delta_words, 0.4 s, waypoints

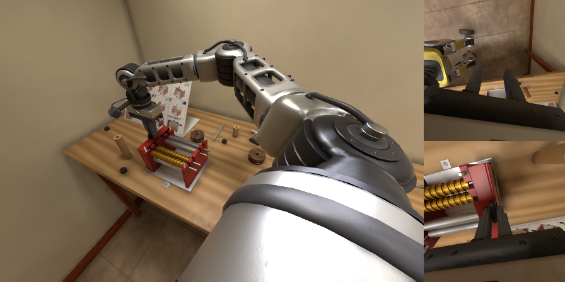R -228 343 426, 1 100 1, -90 0 43, 11. L -385 56 -59, 0 100 0, -67 0 74, 37. Base. Head -52 42. Camera 1323, 0 67 74, 100 0 0

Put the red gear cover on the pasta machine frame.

R right 1 away 1 tipaway 0 close 11 L away 1 tipaway 0 B500500500 E500500
